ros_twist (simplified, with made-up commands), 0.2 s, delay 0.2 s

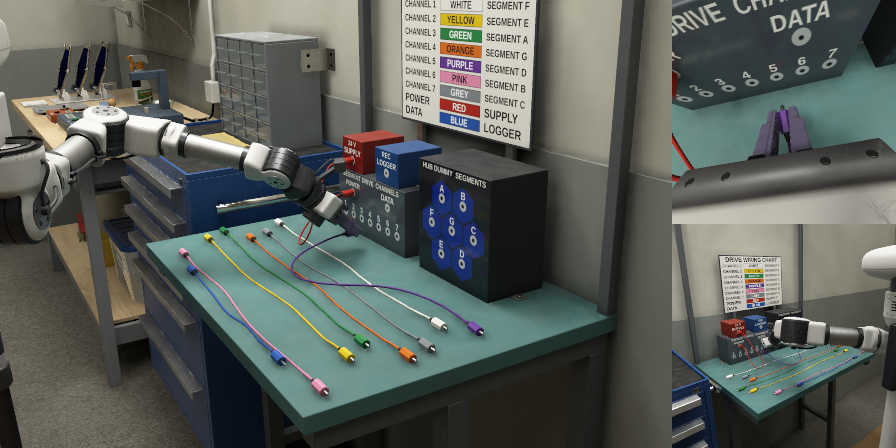R 843 293 50, 67 22 -71, 31 -95 0, 14. Base. Camera 569 -1188 563, 15 94 -32, 98 -17 -4

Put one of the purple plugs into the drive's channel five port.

twist: {linear: {x: 0.000, y: 0.000, z: 0.000}, angular: {x: 0.00, y: 0.00, z: 0.00}}
gripper: {position: 0.000}
cmd_vel: {linear: {x: 0.000, y: 0.000}, angular: {z: 0.00}}
